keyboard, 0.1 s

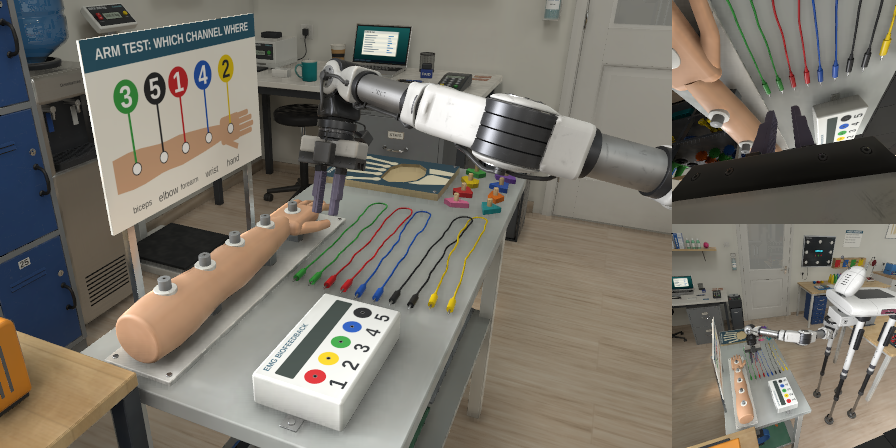R -18 407 941, -14 94 -32, 89 -2 -45, 21. Base. Camera 540, 0 42 91, 100 0 0

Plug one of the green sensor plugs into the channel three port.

> a8 f7 s1 k1 q1
